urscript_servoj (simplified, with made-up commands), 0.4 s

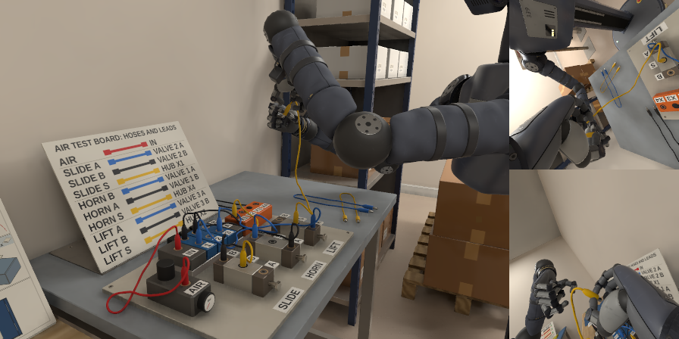R joints 33 32 -21 95 133 -42 -3, 563 -94 1137, -19 98 7, 89 14 44, 0, tips 18 35 106, 19 56 107, 6 45 63, -10 43 56, -22 42 51. L joints 81 16 -44 80 101 -98 -119, 551 -16 1163, 47 -61 -63, 88 29 37, 12, tips 18 -27 106, 17 -66 108, 7 -43 74, -10 -40 66, -21 -39 60. Torso joints 677. Base. Camera 448 938 1251, 18 -95 -25, -98 -19 0
right: servoj([0.5813, 0.5559, -0.3594, 1.6506, 2.3126, -0.7249, -0.0514])
right: rq_move(255)
right: set_thumb([0.018, 0.035, 0.106])
right: set_index([0.019, 0.056, 0.107])
right: set_middle([0.006, 0.045, 0.063])
right: set_ring([-0.010, 0.043, 0.056])
right: set_little([-0.022, 0.042, 0.051])
left: servoj([1.4100, 0.2821, -0.7619, 1.4009, 1.7711, -1.7073, -2.0819])
left: rq_move(222)
left: set_thumb([0.018, -0.027, 0.106])
left: set_index([0.017, -0.066, 0.108])
left: set_middle([0.007, -0.043, 0.074])
left: set_ring([-0.010, -0.040, 0.066])
left: set_little([-0.021, -0.039, 0.060])
set_torso([0.677])
set_base([0.000, 0.000, 0.0000])

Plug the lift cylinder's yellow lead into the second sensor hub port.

right: servoj([0.5757, 0.5535, -0.3574, 1.6490, 2.3135, -0.7282, -0.0577])
right: rq_move(254)
right: set_thumb([0.021, 0.052, 0.098])
right: set_index([0.024, 0.037, 0.091])
right: set_ring([-0.011, 0.042, 0.056])
right: set_little([-0.022, 0.042, 0.050])
left: servoj([1.5319, 0.1906, -0.9153, 1.2088, 1.8438, -1.6699, -2.3042])
left: rq_move(220)
left: set_middle([0.007, -0.043, 0.075])
set_torso([0.680])
set_base([0.000, 0.000, -0.0001])
